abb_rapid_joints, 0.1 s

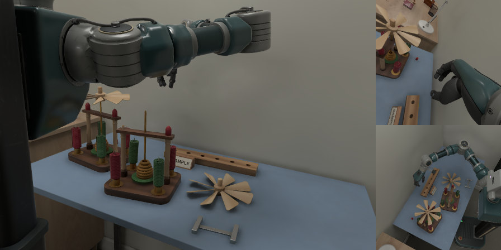R joints 109 51 -104 91 112 -55 -17, 593 -145 1101, -1 0 -100, 61 79 0, 32, tips 15 23 124, 24 70 125, 6 71 125, -10 40 66, -22 39 60. Torso joints 721. Base. Camera -450 -376 1248, 95 13 -28, 15 -99 6
MoveAbsJ [109.1,51.2,-104.3,91.4,111.9,-54.9,-16.7], vmax, fine, tool0;
g_MoveTo 31.7;
Set_thumb [15.0,23.5,124.5];
Set_index [24.2,69.8,125.4];
Set_middle [6.4,70.6,125.2];
Set_ring [-9.5,40.3,66.1];
Set_little [-21.7,39.3,59.8];
Set_torso [721.3];
Set_base [0.0,0.0,0.0];

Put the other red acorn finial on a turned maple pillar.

MoveAbsJ [109.1,51.3,-104.3,91.6,111.8,-54.9,-16.6], vmax, fine, tool0;
g_MoveTo 31.8;
Set_thumb [14.9,23.6,124.5];
Set_index [23.8,69.2,125.4];
Set_middle [6.4,70.7,125.1];
Set_ring [-9.6,40.2,65.4];
Set_little [-21.5,39.3,59.9];
Set_base [18.3,-9.3,6.1];
